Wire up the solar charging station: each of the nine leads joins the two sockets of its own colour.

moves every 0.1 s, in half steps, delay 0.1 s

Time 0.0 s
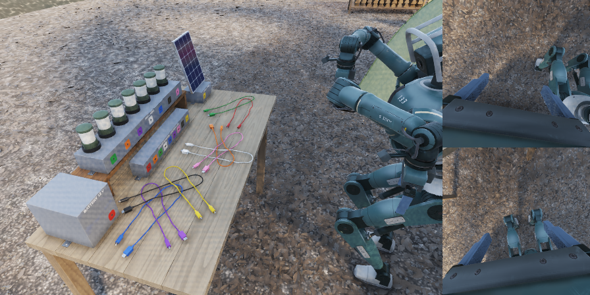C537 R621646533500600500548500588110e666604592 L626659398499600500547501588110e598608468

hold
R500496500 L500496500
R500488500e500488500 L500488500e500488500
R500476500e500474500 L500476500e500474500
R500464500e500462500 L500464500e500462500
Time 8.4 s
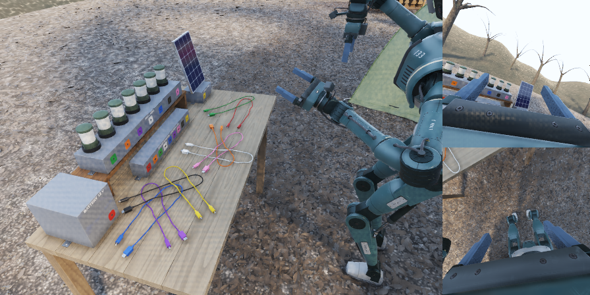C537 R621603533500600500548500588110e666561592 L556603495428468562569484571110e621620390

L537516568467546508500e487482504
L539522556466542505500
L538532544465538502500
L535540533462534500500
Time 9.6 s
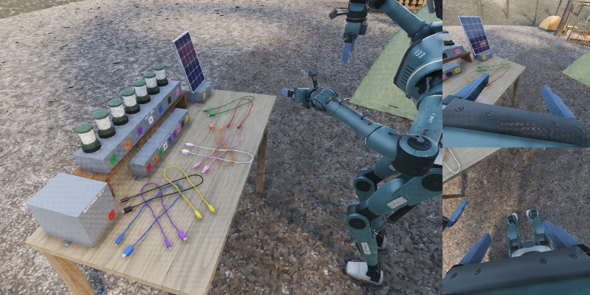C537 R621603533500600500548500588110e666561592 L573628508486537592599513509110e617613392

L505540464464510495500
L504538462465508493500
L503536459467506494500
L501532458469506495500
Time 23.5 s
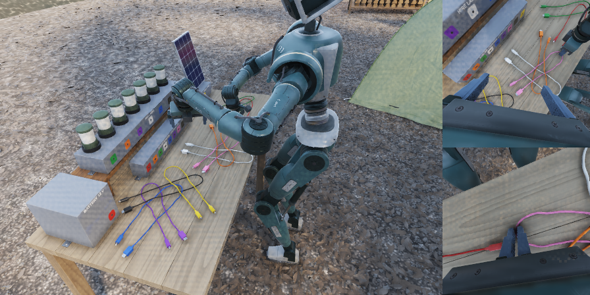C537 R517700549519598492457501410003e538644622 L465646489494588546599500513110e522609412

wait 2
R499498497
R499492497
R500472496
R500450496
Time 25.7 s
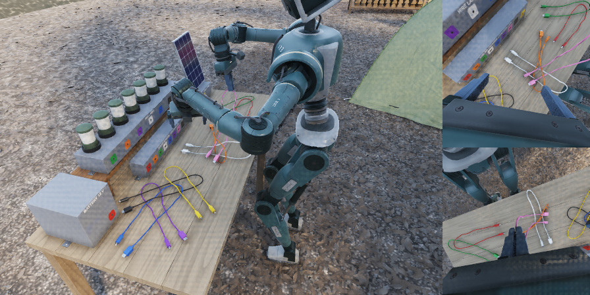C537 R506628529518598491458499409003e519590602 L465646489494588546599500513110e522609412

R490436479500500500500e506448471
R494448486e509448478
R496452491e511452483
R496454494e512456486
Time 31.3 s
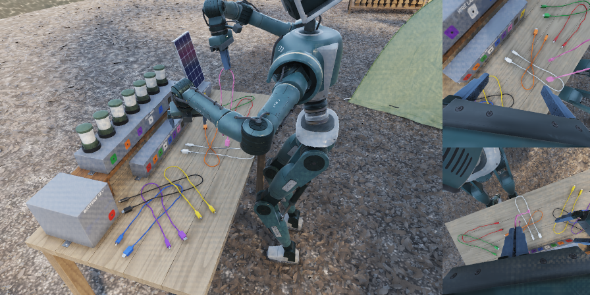C537 R504606523518598491458499409003e522572595 L465646489494588546599500513110e522609412

R527508505501494498500
R540514509501492498500
R549520514501490498500
R552524518500492500500
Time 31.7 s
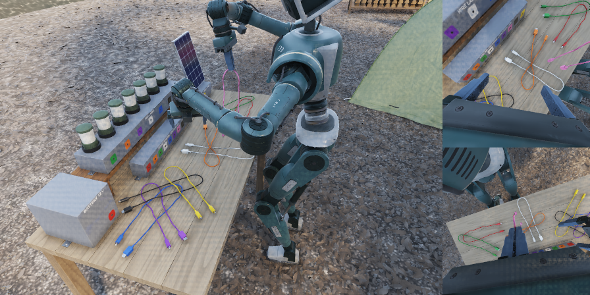C537 R510608524519598492462500408003e522573598 L465646489494588546599500513110e522609412

R549532527500492500500e504510540
R543542538501494498500e504518549
R534552551501496498500e506526559
R528558559e508532567
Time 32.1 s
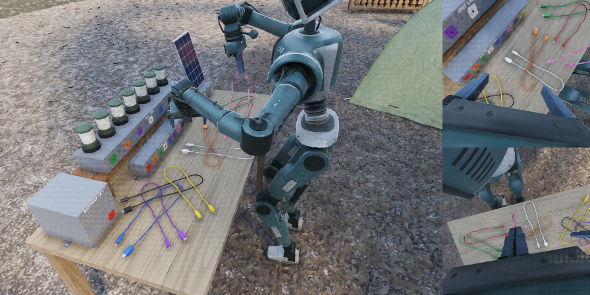C537 R520615531520598493466500406003e523577608 L465646489494588546599500513110e522609412

R525564565e513536572
R526564567
R526564567500498500500
R525564565
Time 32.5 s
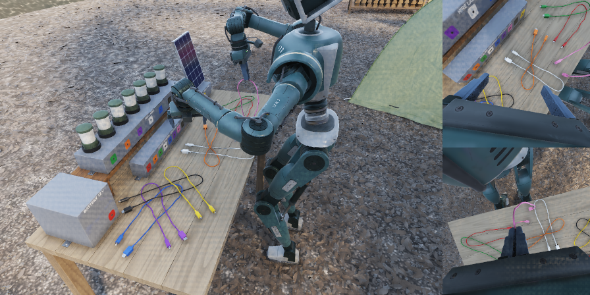C537 R525629544520598493467500406003e526585623 L465646489494588546599500513110e522609412

R525564565
R525564565
R524564566e541536564
R524564566e547534562
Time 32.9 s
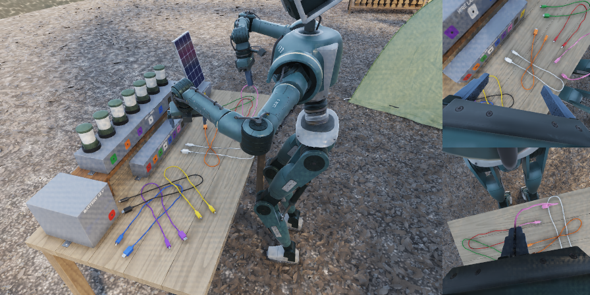C537 R531642558520598493468500405003e534594637 L465646489494588546599500513110e522609412

R525564565500498500500e552532560
R525564565 Le500500500
R525564565
R524562566
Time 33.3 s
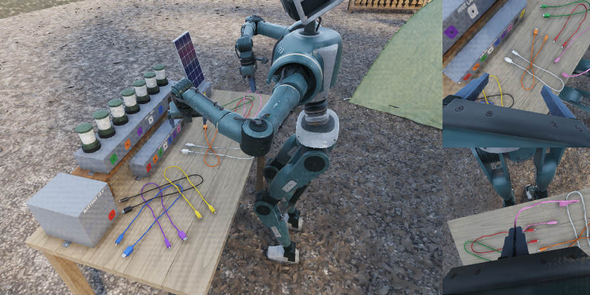C537 R536656572520598493469500405003e545601649 L465646489494588547599500513110e522609412

R527564566
R525564565502498501500
R525564565
R525564565500498500500
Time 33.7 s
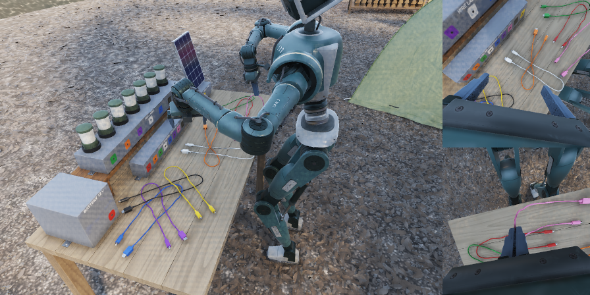C537 R542669585520598494469500405003e561608659 L465646489494588546599500513110e522609412

R524564566
R524564566
R523562566
R523562564
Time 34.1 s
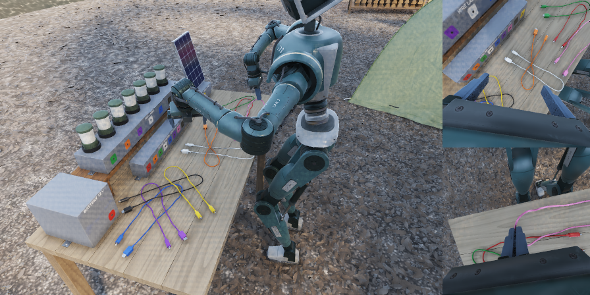C537 R547683599520598494470500405003e577611664 L465646489494588546599500513110e522609412

R523560564
R521556560
R516546547
R511536531
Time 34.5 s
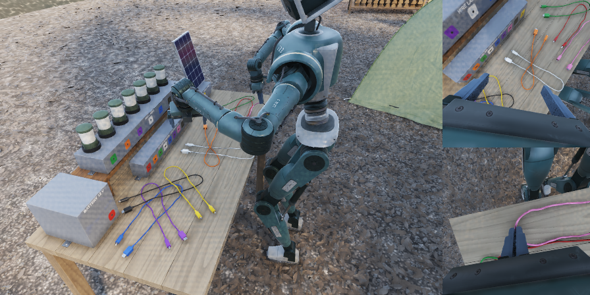C537 R552695612521598494470500405003e589612666 L465646489494588546599500513110e522609412

R503522515
R499512506
hold
R500502500500498500500
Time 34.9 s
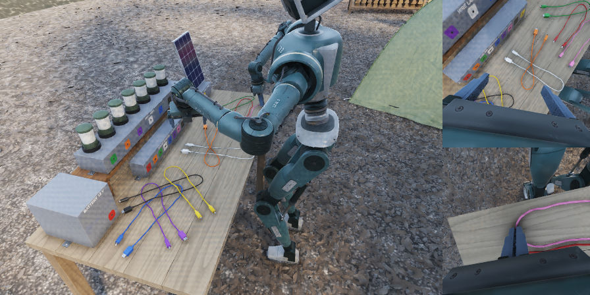C537 R553699615520598494470501405003e589613666 L465646489494588546599500513110e522609412

hold
hold
R500500500500500500510
hold
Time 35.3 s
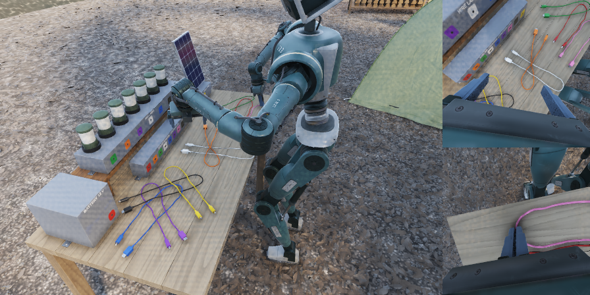C537 R553699615521598494471501404004e589613666 L465646489494588546599500513110e522609412

hold
hold
hold
R498496499
R498488499
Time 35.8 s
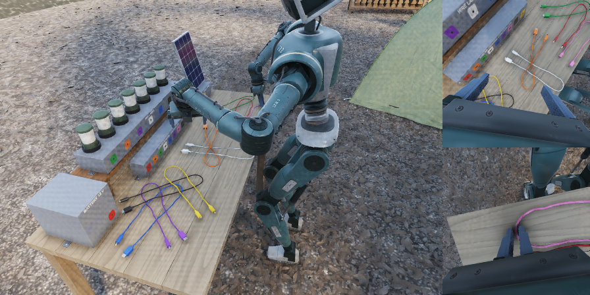C537 R553699615521598494471501404013e589613666 L465646489494588546599500513110e522609412

R496476500
R492466503500500500513
R492456503
R492452503
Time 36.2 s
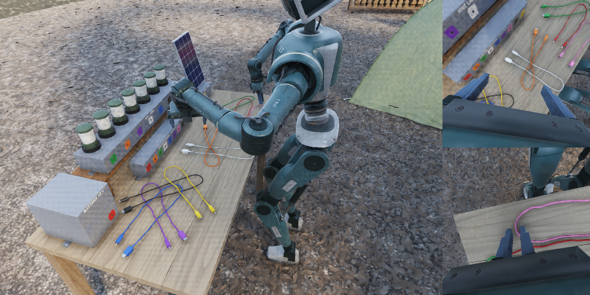C537 R551693615520598494471501404025e591611666 L465646489494588546599500513110e522609412

R492458503
R494468504
R495480502
R497488501
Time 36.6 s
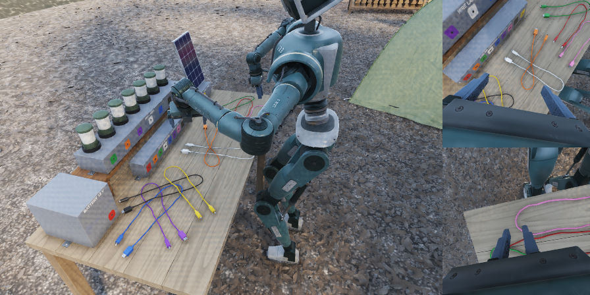C537 R550685616520598494471501404026e592608666 L465646489494588546599500513110e522609412

hold
R500498500
hold
hold
R500492500 L497508505500492500460
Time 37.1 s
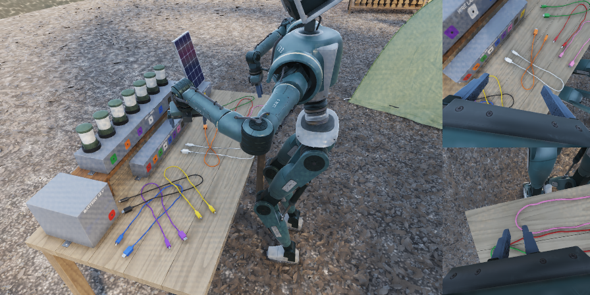C537 R550685616521598494471501404026e592608666 L465646489494588546599500513110e522609412

R500480500 L495518513498482499460
R497460501500506500500 L491538527496462498460
R493446505499514497500 L484554539496444498460
R483442511498530495500e508478502 L479570550495430497460
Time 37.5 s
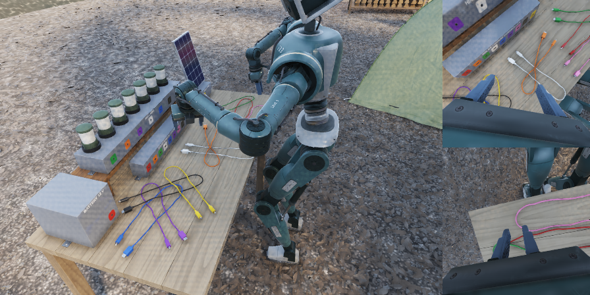C537 R549677616521598493467501406026e594606667 L463653494484590542593499537078e519612414

R472446515496548494500e506478501 L479578554495422497460
R460452520495566493500 L478580556496416495465
R454460524493576492500 L479580554496416495500
R451462525491580491500 L481580551496420495500
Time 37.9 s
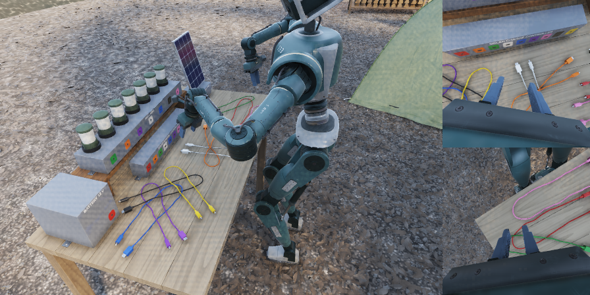C537 R542667620520596481430500429026e596603667 L458670505468592523558500582042e509625425

R449462525490582493500 L483580545497428496500
R447462524491582495500 L488572537499444497500
R446464526490582497500 L493560528501460498500e485538551
R446464526487582498500 L494540517500476500500
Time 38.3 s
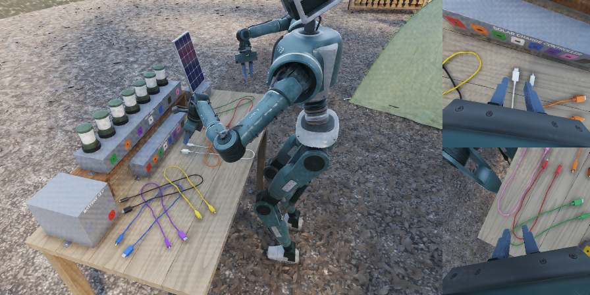C537 R531659626507594466402500480026e598602667 L456685513463593508520500598034e503637440

R445462528488582501500 L497524510500488500500
R444462530488580501500
R444462530489580503500 L500504500
R448466527489574503500
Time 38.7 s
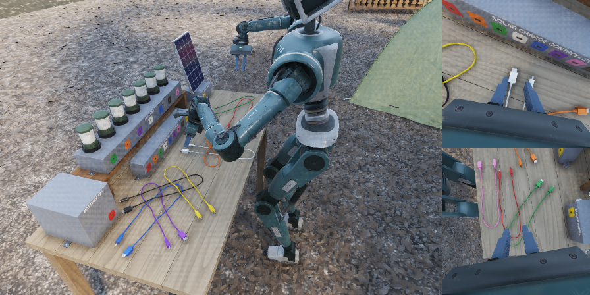C537 R519651632484590461407500537026e602601666 L455688515463593505515500599034e503638442

R455470526491564504500 L500500500
R468480519496546503500
R480488512499528502500
R491494504499512502500
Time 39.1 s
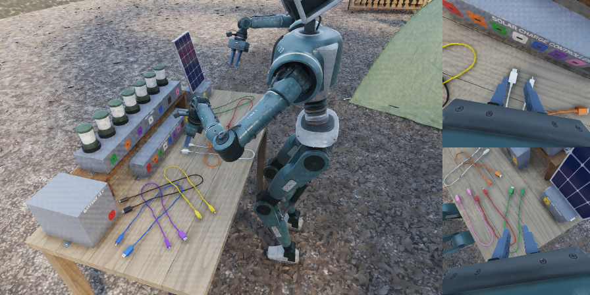C537 R512647636469589466426500567026e603601666 L455688515463593506515500599034e503638442

hold
hold
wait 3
R503502499
hold
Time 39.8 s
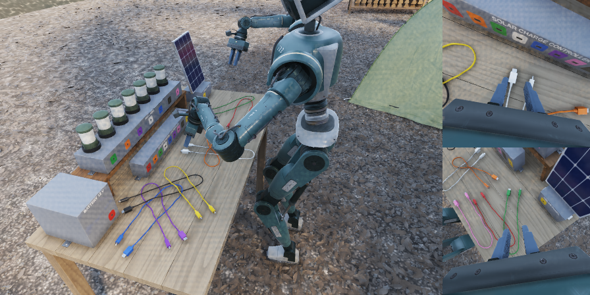C537 R512647636468588466427500568026e604601666 L455688515463593506515500599034e503638442

hold
hold
L498504499
L496512495500502500500
L495524493
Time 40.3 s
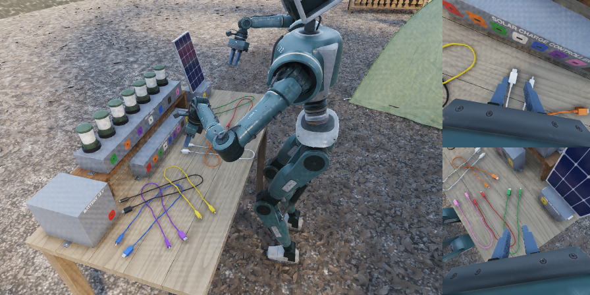C537 R512647636468588466427500568026e604601666 L455689514463593506515500599034e503639442

L493532492499504502500
L494538495
L496538495
L499534497
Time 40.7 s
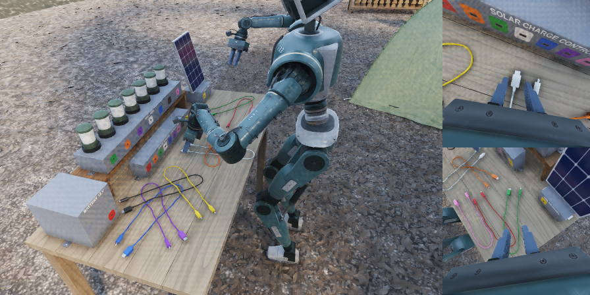C537 R512647636468588466427500568026e604601666 L454696513463593506517500599034e504641441

L500524500
L502516501
L502510501
hold
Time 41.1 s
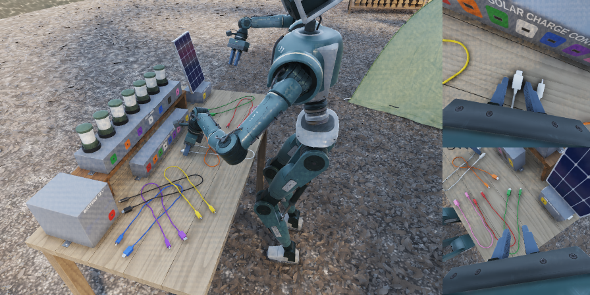C537 R512647636468588466427500568026e604601666 L453699513462592506517500599034e505642442

L502510501499500497466
hold
L500510500
hold
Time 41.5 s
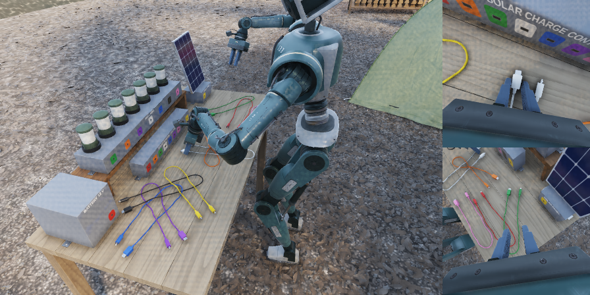C537 R513647636468588466427500568026e604601666 L454699513462592506517500599017e505642442

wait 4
L499506497
L499498497
L498480499
L498458499500500500500
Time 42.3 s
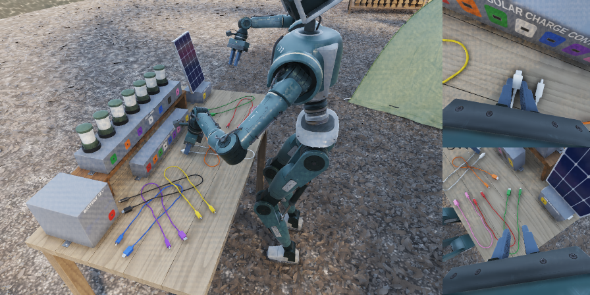C537 R512647636468588466427500568026e604601666 L453698513463593506517501599017e505641442

L496436500499504502500
L490428497499508502500
L478444495500514500500
L471472492500516500500
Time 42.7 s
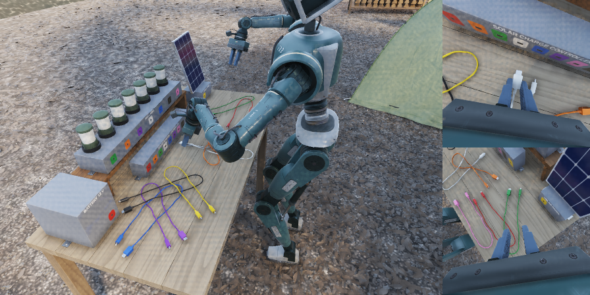C537 R512647636468588466427500568026e604601666 L451685513463592508522501597017e503636440

L469510491500514500500e496488495
L472534493500510500500
L476540494500506500500
L480532499
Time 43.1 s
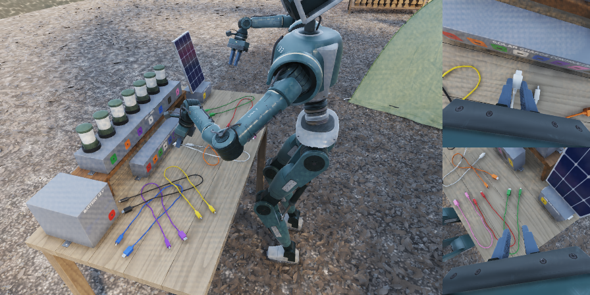C537 R512647636468588466427500568026e604601666 L445689511464593511530501595017e502636440

L483520502
L487508504
L489500503
L492500503
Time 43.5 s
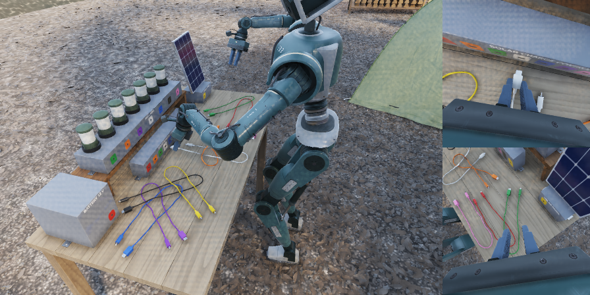C537 R512647636468588466427500568026e604601666 L442692512464593511530501595017e502637442

L495500502
hold
hold
hold
L494500504
